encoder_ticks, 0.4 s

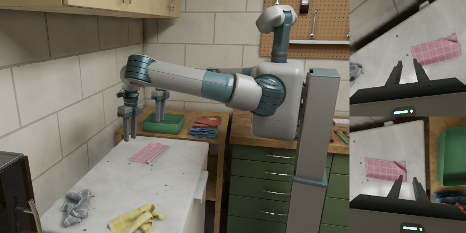R joints 80 31 -77 88 -97 93 60, 675 -157 152, 2 8 -100, -7 -99 -8, 36. L joints 105 24 -118 87 -79 67 49, 689 137 142, 7 1 -100, -17 -98 -2, 39. Torso joints 764. Base. Camera -35 1243 665, 38 -87 -30, -91 -40 1
2962,2404,1174,3053,944,3109,2726,36,3237,2317,701,3036,1152,2809,2600,39,764,0,0,2048

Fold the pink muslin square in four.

2953,2367,1154,3011,934,3096,2551,33,3237,2317,701,3036,1152,2809,2600,39,764,0,0,2048
